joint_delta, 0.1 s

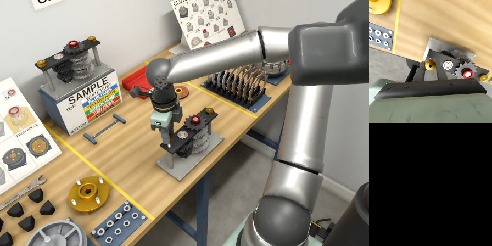R joints 75 50 95 121 -52 74 -163, 431 -52 164, 0 -1 -100, 43 -90 1, 26. Torso joints 547. Base. Camera -32 361 816, 49 -52 -70, -75 -66 -3

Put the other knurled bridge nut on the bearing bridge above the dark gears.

R493507481512484482510489
